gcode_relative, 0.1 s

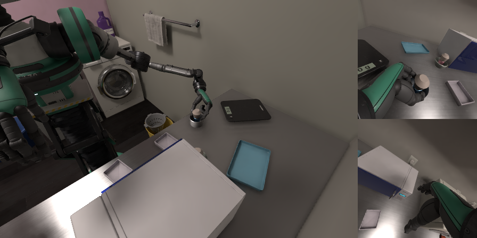R 472 48 337, 0 -1 -100, 100 0 0, 96, tips 15 -12 123, 21 106 124, 4 106 125, -13 107 122, -28 104 102. L 354 539 48, 27 -75 -60, -93 -37 4, 22, tips 15 -21 124, 15 -72 125, 7 -44 68, -10 -41 59, -22 -40 54. Camera 818 186 568, -65 35 -68, 52 85 -6

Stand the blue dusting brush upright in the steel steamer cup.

T2 G91 G1 X-0.6 Y0.8 Z0.6 A0.0 B0.0 C0.0 S23.2
T2 M100 (middle) 0.0 0.1 1.4
